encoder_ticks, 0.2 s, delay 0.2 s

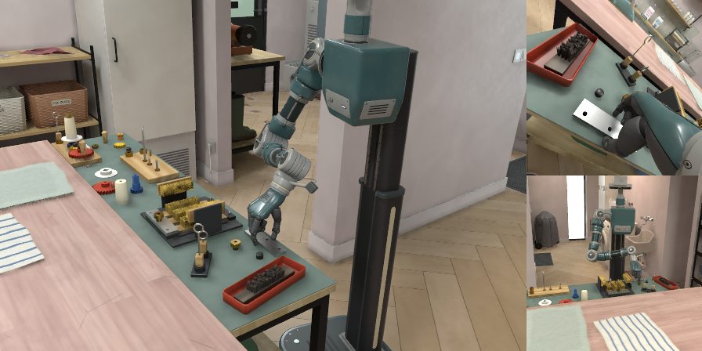R joints 25 13 -75 112 -6 -88 65, 368 121 15, 1 1 -100, 98 21 1, 28, tips 15 17 124, 15 76 125, 6 44 74, -10 40 66, -21 39 60. Torso joints 810. Camera 838 1241 728, -35 -85 -40, -93 37 2
2332,2201,1195,3321,1976,1044,2785,28,15,17,124,15,76,125,6,44,74,-10,40,66,-21,39,60,810

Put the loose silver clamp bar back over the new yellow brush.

2331,2203,1194,3321,1974,1046,2785,21,14,22,124,15,70,125,6,44,74,-10,40,65,-21,39,60,810
